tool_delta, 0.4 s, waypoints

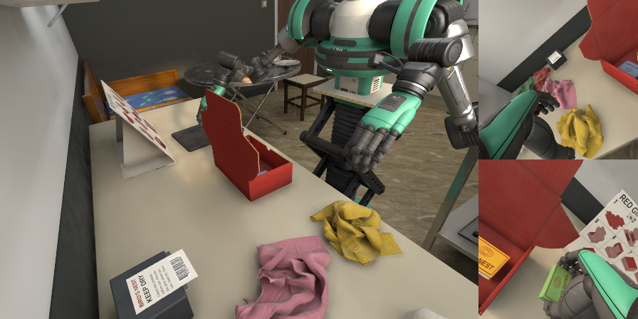R -113 377 852, 11 99 7, -85 13 -51, 71, tips 16 10 124, 21 95 125, 4 96 125, -13 94 121, -28 92 108. L 257 305 457, -1 100 0, 87 0 50, 78, tips 15 0 124, 21 -93 125, 4 -93 125, -13 -94 121, -27 -95 107. Base. Camera 1298, -4 54 84, 100 8 0

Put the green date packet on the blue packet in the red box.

R650488493494501500485t500511499i500493501m500499500r500496500l500500500 L500500500500500500499t500500500i500499500m500500500r500500500l500500500
